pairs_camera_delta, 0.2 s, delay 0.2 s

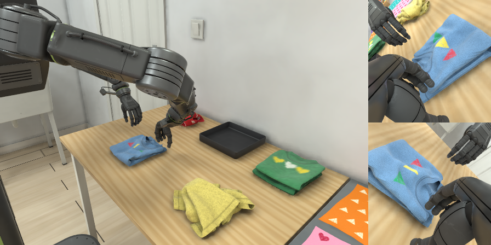R -75 73 981, 0 90 43, -65 -33 68, 44, tips 13 11 104, 17 68 106, 3 68 105, -11 68 102, -23 69 92. L -237 -3 1145, 2 91 40, -65 -30 70, 43, tips 13 -12 105, 18 -67 105, 3 -68 105, -11 -68 102, -24 -69 92. Base. Camera 1311, -1 -91 -42

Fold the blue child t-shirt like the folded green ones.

R: position x=-18 y=+5 z=+25 rotation rx=+5.4 ry=-1.4 rz=+4.8 grip=-8 thumb thumb_x=+0 thumb_y=+5 thumb_z=+0 index index_x=+0 index_y=-4 index_z=+0 middle middle_x=+0 middle_y=-3 middle_z=+0 ring ring_x=+0 ring_y=-4 ring_z=+0 little little_x=+0 little_y=-4 little_z=+0 | L: position x=+21 y=+26 z=-19 rotation rx=-5.4 ry=+2.7 rz=-4.1 grip=-7 thumb thumb_x=+0 thumb_y=-5 thumb_z=+0 index index_x=+0 index_y=+4 index_z=+0 middle middle_x=+0 middle_y=+3 middle_z=+0 ring ring_x=+0 ring_y=+4 ring_z=+0 little little_x=+0 little_y=+3 little_z=+0 | base forward=+0 left=+0 turn_left=+0.0
